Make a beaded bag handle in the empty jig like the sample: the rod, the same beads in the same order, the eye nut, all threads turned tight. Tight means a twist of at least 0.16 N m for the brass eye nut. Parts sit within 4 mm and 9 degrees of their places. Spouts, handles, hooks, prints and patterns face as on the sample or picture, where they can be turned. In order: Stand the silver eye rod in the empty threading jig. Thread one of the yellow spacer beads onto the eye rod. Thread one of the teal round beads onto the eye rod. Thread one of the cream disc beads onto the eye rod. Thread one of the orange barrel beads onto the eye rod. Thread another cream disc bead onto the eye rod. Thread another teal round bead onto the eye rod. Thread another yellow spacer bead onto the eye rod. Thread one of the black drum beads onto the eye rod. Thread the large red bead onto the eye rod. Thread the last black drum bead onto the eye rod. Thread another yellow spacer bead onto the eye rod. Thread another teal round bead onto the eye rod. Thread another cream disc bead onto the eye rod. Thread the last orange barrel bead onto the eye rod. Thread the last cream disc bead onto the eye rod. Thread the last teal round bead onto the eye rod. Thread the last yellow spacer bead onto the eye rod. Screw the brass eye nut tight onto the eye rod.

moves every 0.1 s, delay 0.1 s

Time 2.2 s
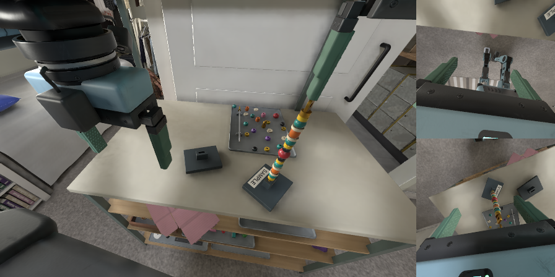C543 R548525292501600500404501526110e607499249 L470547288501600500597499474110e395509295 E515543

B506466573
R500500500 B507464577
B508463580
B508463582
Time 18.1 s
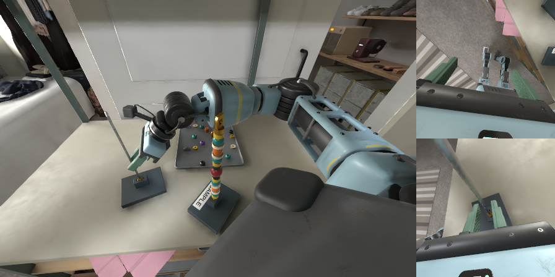C540 R444585320432571481473500596024e558547345 L434546233500600500573500568110e389509173 E457540

R535493513
R539497523500499500500
R537503533500497500500
R535507541500496499500
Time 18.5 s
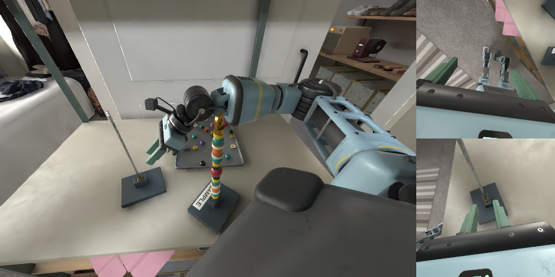C540 R457583326432571481473500596031e572547343 L434546233500600500573500568110e389509173 E457540

R532508543500496499500
R531509543500496499500e520501493
R532509543501496499500
R532508543501496499500
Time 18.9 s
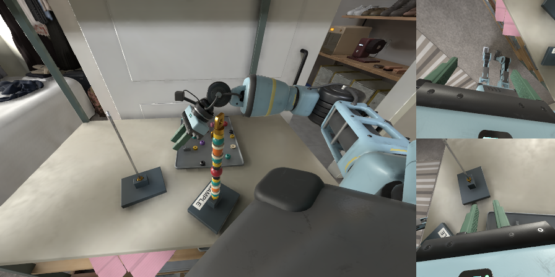C540 R472586344434571477467501594031e584549340 L434546233500600500573500568110e389509173 E457540

R532509544501497499500
R532509544501497499500
R532508543500496499500
R532509543500496499500
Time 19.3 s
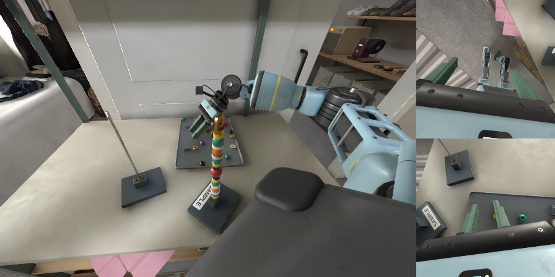C540 R485590362436572474462500593031e589551338 L434546233500600500573500568110e389509173 E457540

R531509544501496499500
R531509543501496499500e487500505
R531509543501497500500
R526513536501497500500
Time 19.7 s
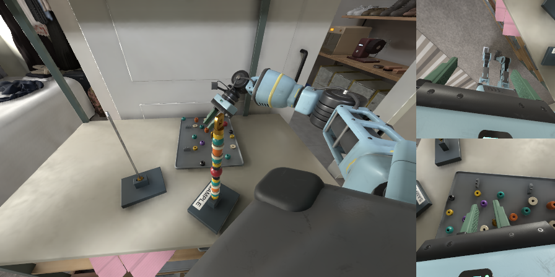C540 R499593381438573470456500590031e585552340 L434546233500600500573500568110e389509173 E457540

R520520526500498499500
R512522516500499499500
R505519508
R501512503
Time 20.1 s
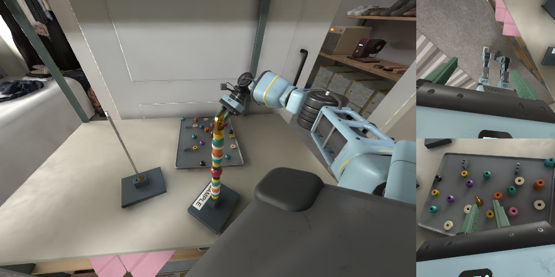C540 R508600393439573468453500589031e577554342 L434546233500600500573500568110e389509173 E457540

R500505501
R500501500
hold
hold
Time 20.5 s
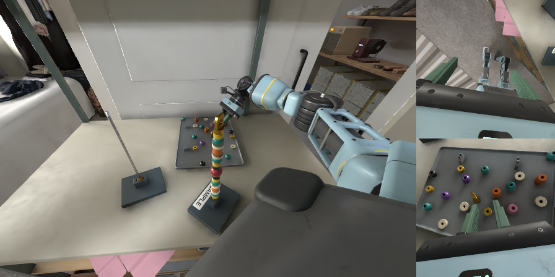C540 R508604394439573468454500589031e576556342 L434546233500600500573500568110e389509173 E457540

R500504500
R500510499
R500514499
R500514499
R500510500
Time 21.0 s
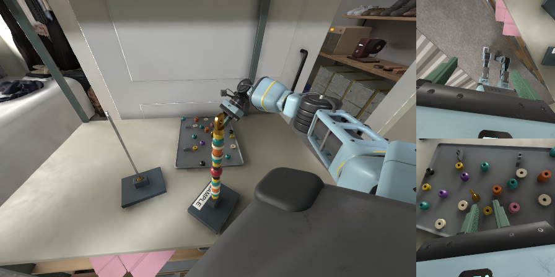C540 R508608393439573468454500589031e576558342 L434546233500600500573500568110e389509173 E457540

hold
hold
hold
R500500500
R500501500
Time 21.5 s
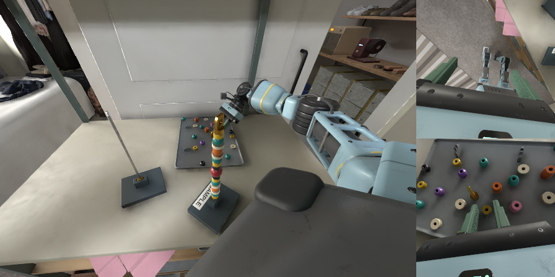C540 R508610393439573468454500589031e575558342 L434546233500600500573500568110e389509173 E457540

R500503500
R500503500
R500503500
R500503500
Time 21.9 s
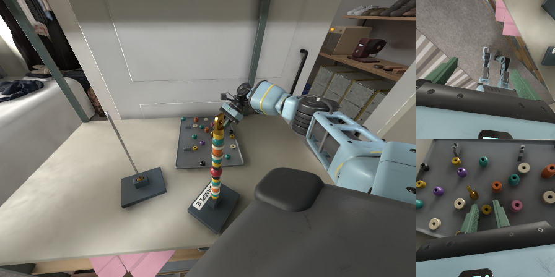C540 R508611393439573468454500589031e575559342 L434546233500600500573500568110e389509173 E457540

R500503500
R500503500
R500503500
R500503500
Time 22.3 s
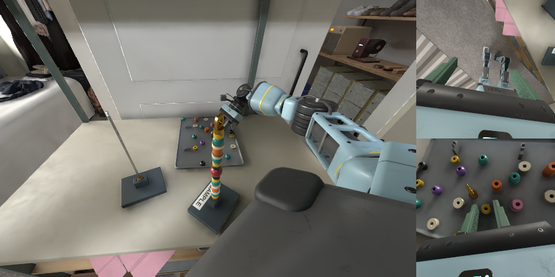C540 R508612393439573468454500589031e575559342 L434546233500600500573500568110e389509173 E457540

R500503500
R500500500
hold
hold
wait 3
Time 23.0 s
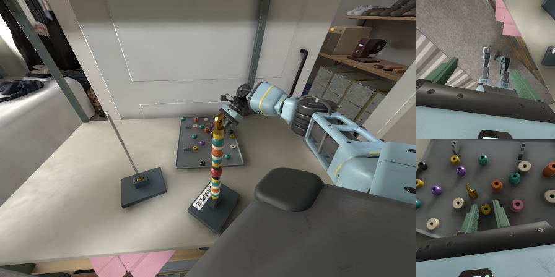C540 R508612393439573468454500589031e575559342 L434546233500600500573500568110e389509173 E457540

hold
R500499500500500500484
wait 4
R500500500500500500495
hold
hold
R500493500
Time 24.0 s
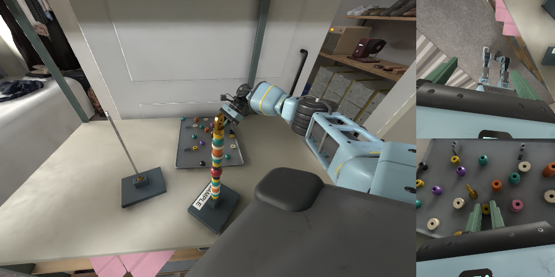C540 R508612393439573468454500589019e575559342 L434546233500600500573500568110e389509173 E457540

R500484500
R498472498
R495464494
R488461486
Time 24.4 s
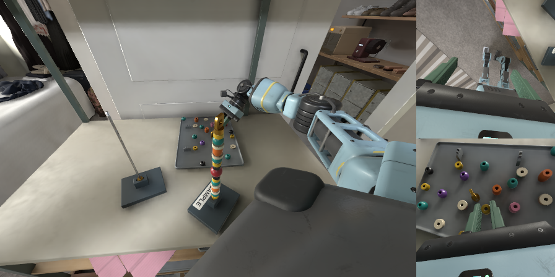C540 R508605393439573468454500589019e576557342 L434546233500600500573500568110e389509173 E457540

R481463478
R476465472
R474467469
R473468468
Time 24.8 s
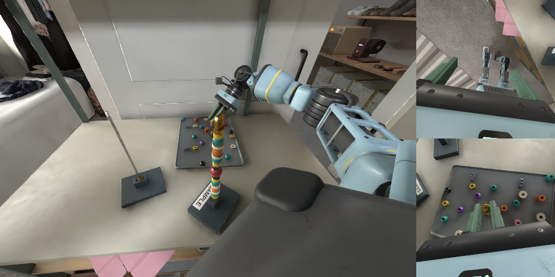C540 R500589385440573469454500589019e582551341 L434546233500600500573500568110e389509173 E457540

R473469469
R473468469e498488501
R473469468
R474469468
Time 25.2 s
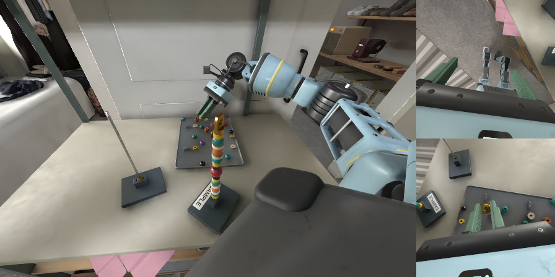C540 R489576371440573469454500589019e583547340 L434546233500600500573500568110e389509173 E457540

R473469468
R473468469
R473468469
R473468469e483485504
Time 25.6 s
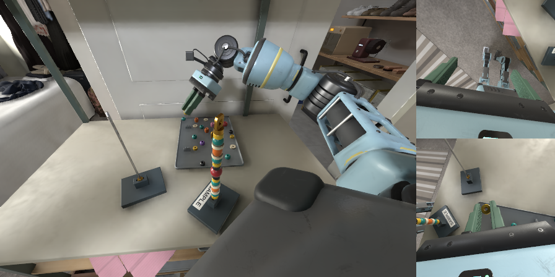C540 R478562357440573469454500589019e579543342 L434547233500600500573500568110e389509173 E457540

R473469469
R473468469
R473468469
R473471469
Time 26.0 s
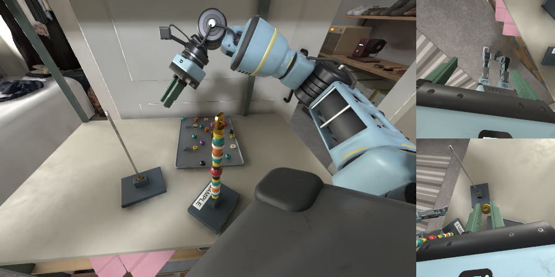C540 R466548343440573469454500589019e570536343 L435546233500600500573500568110e389509173 E457540

R472474468
R473482468e476484499
R475490470e480486498
R480497477
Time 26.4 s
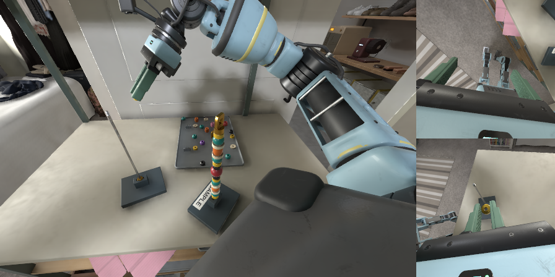C540 R455538330440574469454500589019e559530343 L434546233500600500573500568110e389509173 E457540

R487501484
R494501492
R498501498
hold
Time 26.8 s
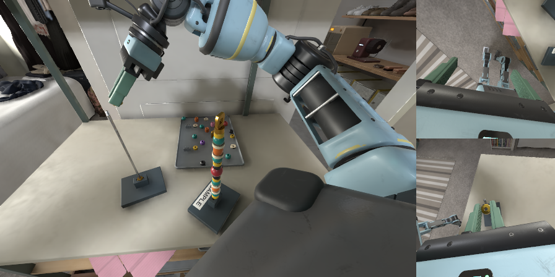C540 R449537322440574469454500589019e554527343 L435546233500600500573500568110e389509173 E457540

hold
R496500498e498496500 Le500496499
R492500495e494494499
R489501493
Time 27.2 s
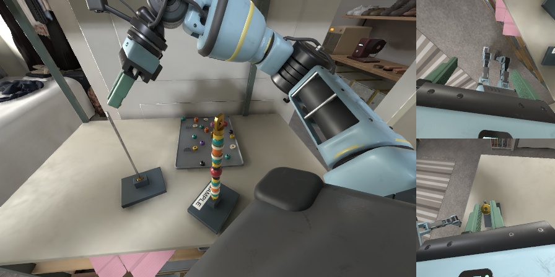C540 R447538322440573469454500589019e553528343 L434547234500600500573500568110e388510174 E457540

R489504493
R492503496
R496505497
R499509498
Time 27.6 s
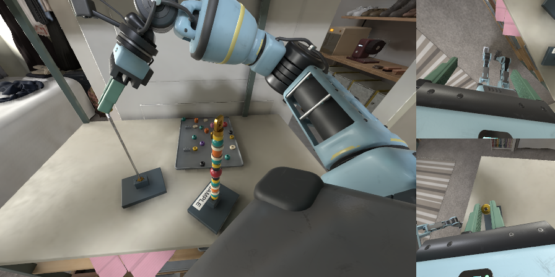C540 R443540319440573469454500589019e550527343 L434548234500600500573500568110e388510173 E457540

R499511499
R500507500
R500502499
hold
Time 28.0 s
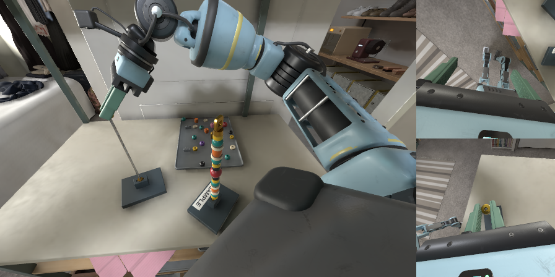C540 R443543319440573469454500589019e550529343 L434548234500600500573500568110e388510173 E457540

hold
R500508500
R500517500
R500531501
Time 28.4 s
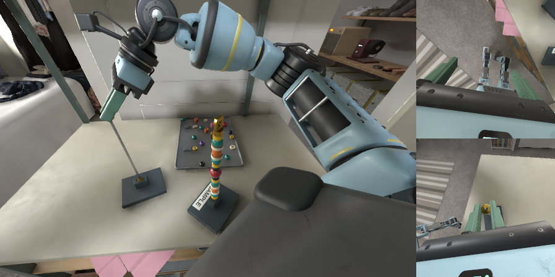C540 R443545319440573469454500589019e550529343 L434548234500600500573500568110e388510173 E457540

R500541501
R500549500
R501552499e508522503
R501554500e507522502
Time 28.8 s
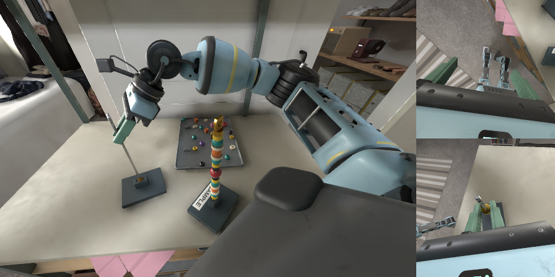C540 R443563319440573469454500589019e552537345 L434547234500600500573500568110e388510173 E457540

R500553501e504521501
R500551500e502520500
R501553499e501523500
R500545500e502519500
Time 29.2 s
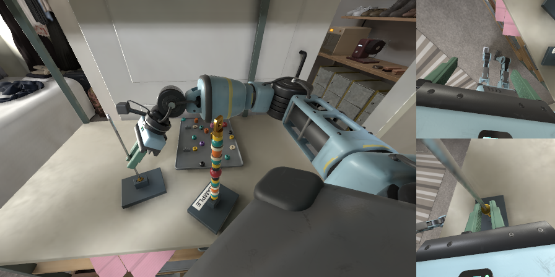C540 R443586319440573469454500589019e554547345 L434548234500600500573500568110e388510173 E457540

R500536500
R500523500
R501515500500500500513
hold
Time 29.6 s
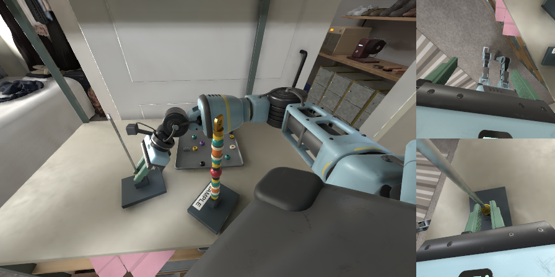C540 R443599319439573469454499589019e554553345 L434547234500600500573500568110e389510173 E457540

R500502500
hold
hold
hold
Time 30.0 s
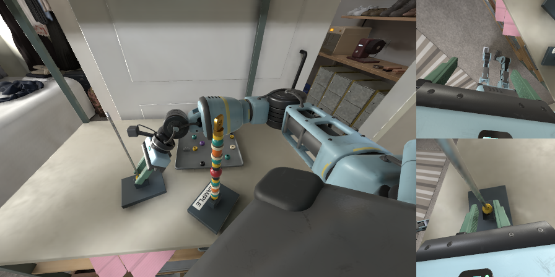C540 R443601319439573469454500589032e554554345 L434547234500600500573500568110e388510173 E457540

hold
R507499503
R515499508500500500503
R525498516
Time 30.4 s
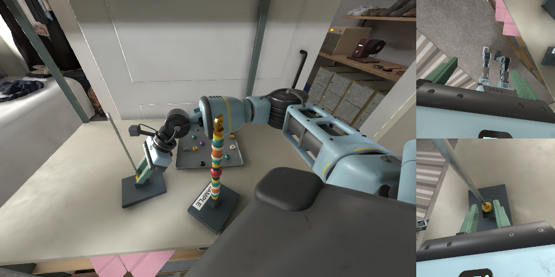C540 R445600320440573469454500589032e555554345 L434547234500600500573500568110e389510173 E457540

R532497524
R531497535
R527497543
R524498548e517498497
